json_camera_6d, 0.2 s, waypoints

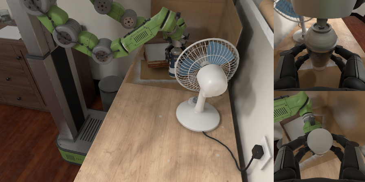R 214 -269 1035, 40 9 91, 85 32 -41, 52, tips 19 -32 146, 18 36 146, -18 35 146, -18 -32 146. L 222 -180 1119, -14 90 -40, -99 -9 14, 57, tips 18 38 146, 18 -35 146, -18 -36 146, -18 39 146. Camera 746, -2 -76 -65
{"right": {"position": [0.214, -0.269, 1.035], "rotation": [0.332, -0.942, -0.048, 0.854, 0.321, -0.408], "gripper": 0.052, "thumb": [0.019, -0.032, 0.146], "index": [0.018, 0.036, 0.146], "middle": [-0.018, 0.035, 0.146], "ring": [-0.018, -0.032, 0.146]}, "left": {"position": [0.222, -0.180, 1.119], "rotation": [-0.088, -0.417, -0.905, -0.986, -0.094, 0.139], "gripper": 0.057, "thumb": [0.018, 0.038, 0.146], "index": [0.018, -0.035, 0.146], "middle": [-0.018, -0.036, 0.146], "ring": [-0.018, 0.039, 0.146]}}

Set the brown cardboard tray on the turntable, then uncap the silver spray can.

{"right": {"position": [0.214, -0.277, 1.029], "rotation": [0.333, -0.942, -0.048, 0.855, 0.322, -0.407], "gripper": 0.038, "thumb": [0.019, -0.006, 0.137], "index": [0.018, -0.006, 0.130], "middle": [-0.018, -0.007, 0.130], "ring": [-0.018, 0.007, 0.129]}, "left": {"position": [0.222, -0.177, 1.121], "rotation": [-0.084, -0.419, -0.904, -0.987, -0.089, 0.133], "gripper": 0.043, "thumb": [0.018, 0.010, 0.138], "index": [0.018, 0.007, 0.130], "middle": [-0.018, 0.006, 0.131], "ring": [-0.018, -0.003, 0.132]}}
